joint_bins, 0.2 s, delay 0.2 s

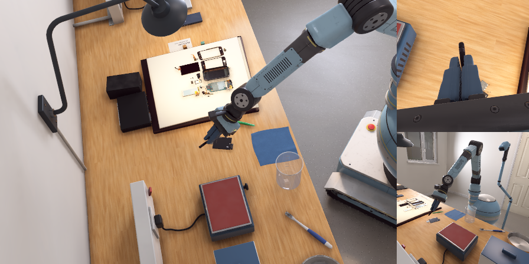R joints -67 42 -18 94 64 8 103, 657 684 891, 41 51 -76, 90 -36 25, 6. Camera 59 1339 2251, 39 -40 -83, -83 -55 -13

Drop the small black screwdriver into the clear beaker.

120 121 123 131 104 151 116 0
